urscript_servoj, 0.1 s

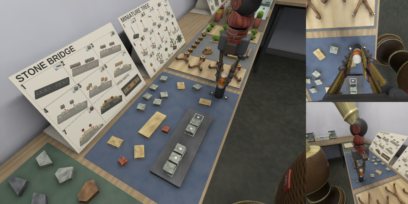R joints 32 16 37 96 0 30 -123, 472 -274 95, 1 0 -100, -100 0 -1, 24. Torso joints 265. Base. Camera 397 365 545, 39 -60 -70, -86 -51 -4
servoj([0.5596, 0.2813, 0.6515, 1.6722, 0.0085, 0.5248, -2.1385])
rq_move(208)
set_torso([0.265])
set_base([0.000, 0.000, 0.0000])

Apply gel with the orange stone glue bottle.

servoj([0.5589, 0.2886, 0.6572, 1.6700, 0.0086, 0.5131, -2.1380])
rq_move(214)
set_base([0.000, 0.000, 0.0002])
